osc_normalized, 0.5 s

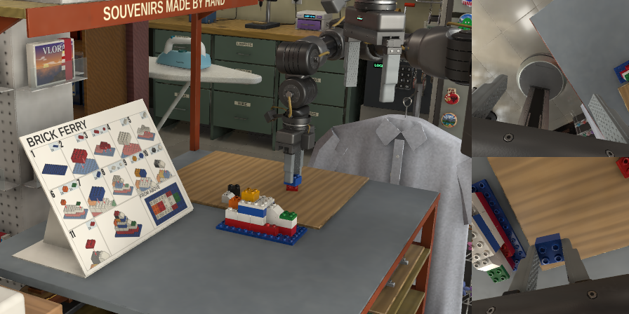R 362 -493 103, 0 0 -100, -78 -63 0, 30. L 457 5 427, 0 0 -100, 0 -100 0, 110. Base. Camera 992 965 639, -30 -91 -30, -95 30 3

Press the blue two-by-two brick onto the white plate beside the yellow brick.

[0.528, 0.383, 0.100, -0.001, 0.009, 0.186, 0.67, 0.000, 0.000, 0.000, 0.000, 0.000, 0.000, -1.00, 0.000, 0.000, 0.000]
